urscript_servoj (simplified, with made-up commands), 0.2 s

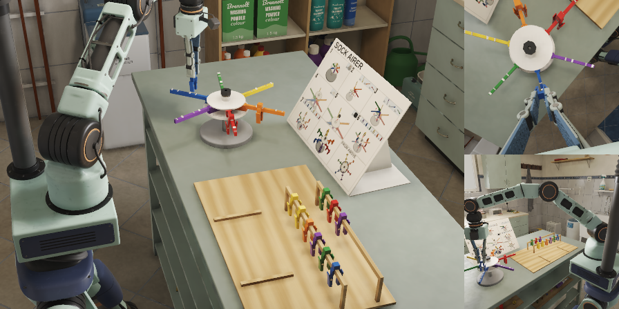R joints -52 49 0 56 0 75 91, 417 508 1053, -1 0 -100, -62 -78 1, 14. Torso joints 408. Base. Camera 3 -1293 1980, 24 80 -55, 96 -28 0
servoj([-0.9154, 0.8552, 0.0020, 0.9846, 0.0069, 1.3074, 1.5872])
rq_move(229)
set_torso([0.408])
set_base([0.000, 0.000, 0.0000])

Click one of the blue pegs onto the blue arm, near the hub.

servoj([-0.9140, 0.8526, 0.0021, 0.9900, 0.0072, 1.3040, 1.5867])
rq_move(255)
